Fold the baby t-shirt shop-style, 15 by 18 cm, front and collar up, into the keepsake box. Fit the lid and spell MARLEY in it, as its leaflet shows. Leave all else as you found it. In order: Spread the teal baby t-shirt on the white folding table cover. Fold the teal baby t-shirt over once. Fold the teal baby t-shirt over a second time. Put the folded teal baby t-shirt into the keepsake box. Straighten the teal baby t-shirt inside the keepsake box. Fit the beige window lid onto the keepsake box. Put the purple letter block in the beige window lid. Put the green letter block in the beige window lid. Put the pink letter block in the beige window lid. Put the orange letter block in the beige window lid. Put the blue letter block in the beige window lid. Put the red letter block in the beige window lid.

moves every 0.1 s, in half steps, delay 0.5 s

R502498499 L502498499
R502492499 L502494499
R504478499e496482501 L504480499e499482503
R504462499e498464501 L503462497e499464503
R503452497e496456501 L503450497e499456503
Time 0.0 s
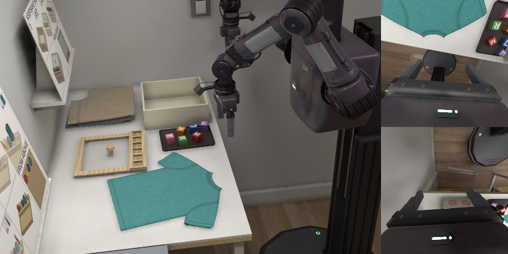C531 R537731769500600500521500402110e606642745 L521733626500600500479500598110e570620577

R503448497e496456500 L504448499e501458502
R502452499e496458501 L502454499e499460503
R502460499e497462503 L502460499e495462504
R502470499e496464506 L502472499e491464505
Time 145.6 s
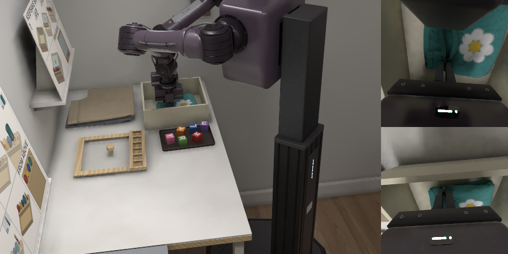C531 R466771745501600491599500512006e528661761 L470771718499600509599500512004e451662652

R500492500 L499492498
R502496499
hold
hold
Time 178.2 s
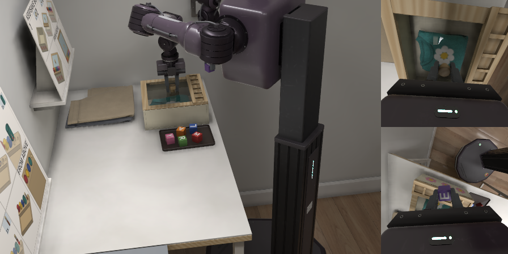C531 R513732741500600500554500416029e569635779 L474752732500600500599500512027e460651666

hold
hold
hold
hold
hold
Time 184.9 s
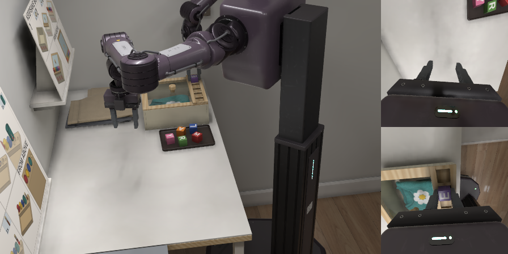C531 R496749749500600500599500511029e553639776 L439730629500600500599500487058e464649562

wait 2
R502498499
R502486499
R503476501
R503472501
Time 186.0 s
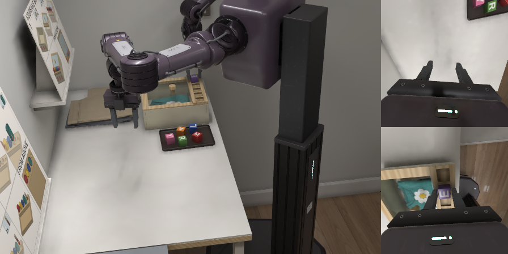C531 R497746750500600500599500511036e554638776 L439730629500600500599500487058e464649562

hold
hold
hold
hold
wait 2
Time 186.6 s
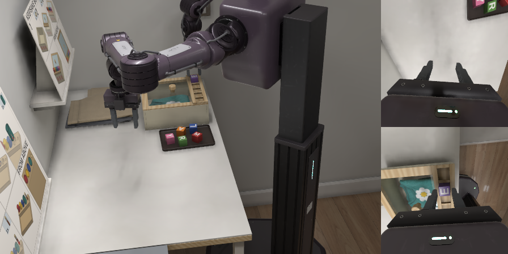C531 R496744750500600500599500511036e555636776 L439730629500600500599500487058e464649562

hold
hold
R504504499
R504510499
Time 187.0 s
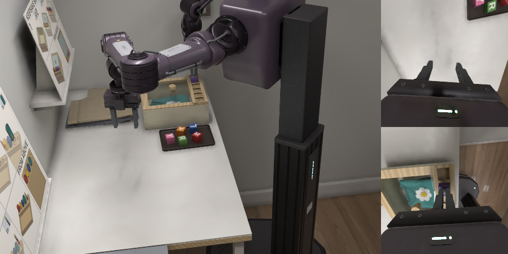C531 R497744750500600500599500511000e555636776 L439730629500600500599500487058e464649562

R503516501
R503516501
R503524501
R503530501
R503536501
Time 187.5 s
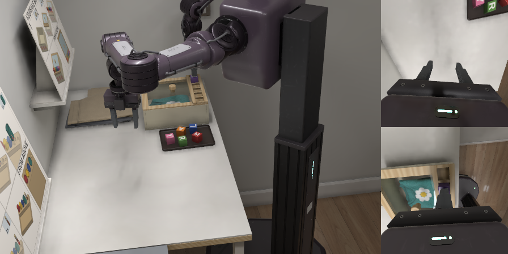C531 R497744749500600500599500511000e555637776 L439730629500600500599500487058e464649562

R503538501
hold
R503540501
hold
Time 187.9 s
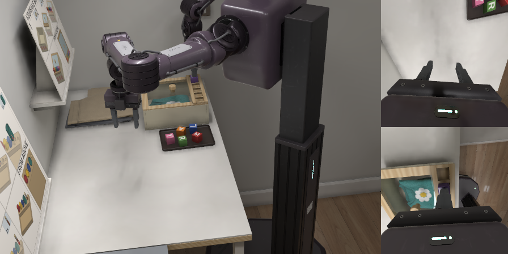C531 R497745749500600500599500511000e554637776 L439730629500600500599500487058e464649562

hold
R503528501
R503516501
R503504501e502494499
R503494501501500502536
R503492501501500502500
hold
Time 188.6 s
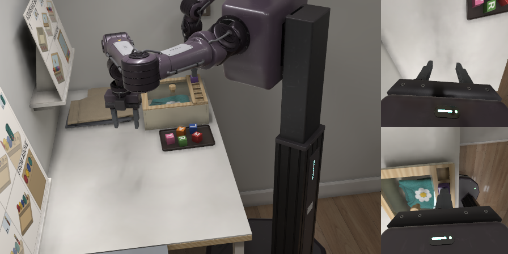C531 R497745749500600501599500511000e554638776 L439730629500600500599500487058e464648562

hold
hold
hold
hold
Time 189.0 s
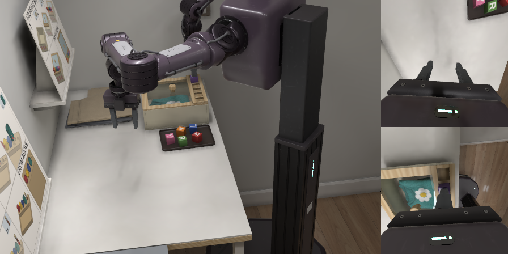C531 R496744750500600500599500511000e554637776 L438730629501600500599499488058e464649562

hold
hold
R502508499
R502516499
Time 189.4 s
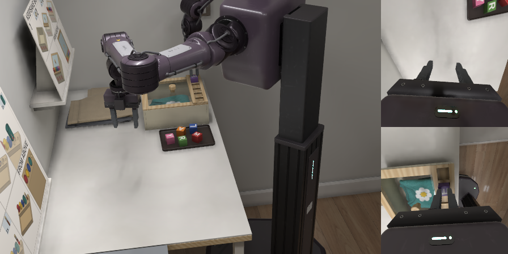C531 R497744749500600500599500511021e555636776 L439730629500600500599500487058e464649562

R503518501
R503516501
hold
hold
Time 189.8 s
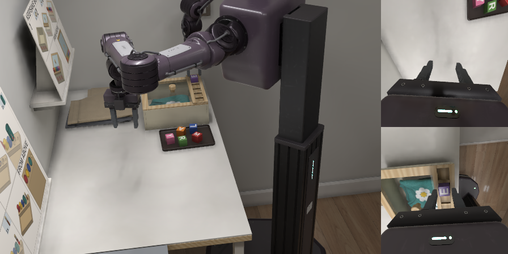C531 R497744750500600500599500511036e555636776 L439730629500600500599500487058e464649562

R503500501500500500464
hold
hold
hold
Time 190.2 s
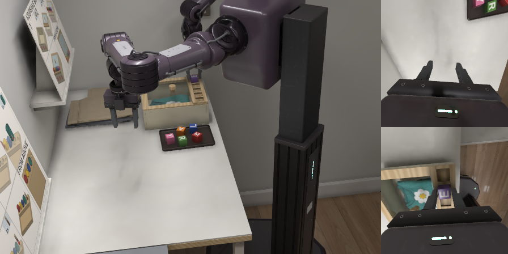C531 R497748749500600500599500512036e554638776 L439730629500600500599500487058e464649562

hold
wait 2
R504496499
R502494499
hold
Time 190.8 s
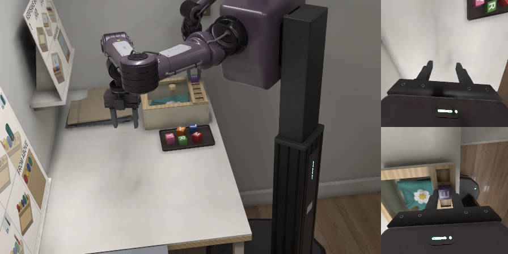C531 R497748750500600500599500512029e553638776 L439730629500600500599500487058e464649562

R503498501
hold
hold
R504502500
R504506500500500500511
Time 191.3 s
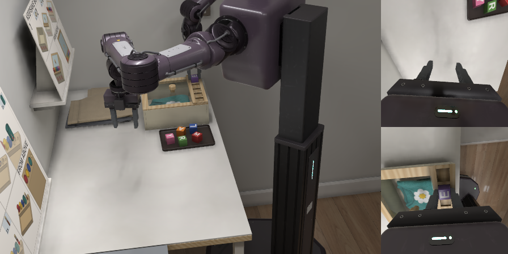C531 R497747749500600500599500512029e554638776 L439730629500600500599500487058e464649562

hold
hold
hold
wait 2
R502498499
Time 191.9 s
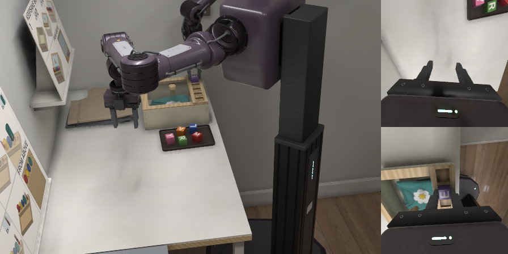C531 R497748749500600500599499512029e554638776 L439730629500600500599500487058e464649562

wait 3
R503488501
R503478501
R504474499
R502474495
R499474481
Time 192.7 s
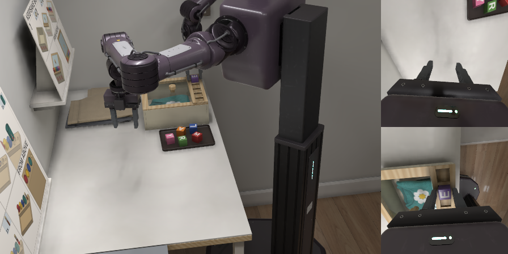C531 R497748749500600500599500512040e553639776 L439730629500600500599500487058e464649562

R497478465
R495484453500498500500e473490487
R494490446e468492484
R494496440498498501500e463498482
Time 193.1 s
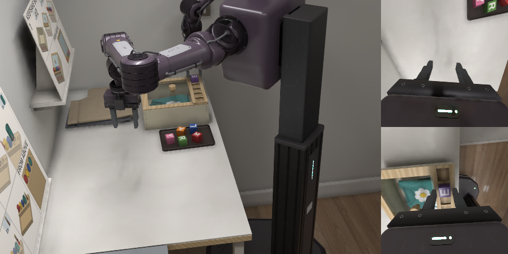C531 R497744749500600500599500512040e555637776 L439730629500600500599500487058e464649562

R493500436498498501500
R493500432500496500500
R492500428
R490500424500498500500
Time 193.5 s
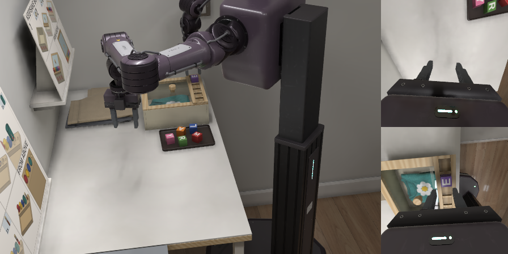C531 R496740743500600500599500512040e552634774 L439730629500600500599500487058e464649562

R491502422500496500500
R489502423e447504458
R489502423498496501500e450504455
R492502424
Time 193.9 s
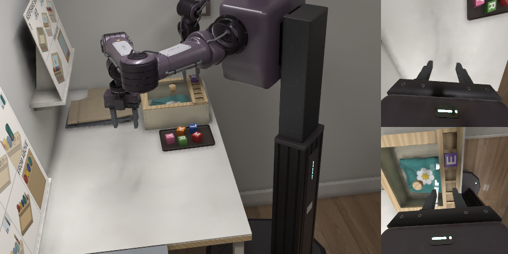C531 R493739729500600500599500514040e544634770 L439730629500600500599500487058e464649562

R493504426500496500500
R492504428501496502500
R492504430
R492504435500496500500
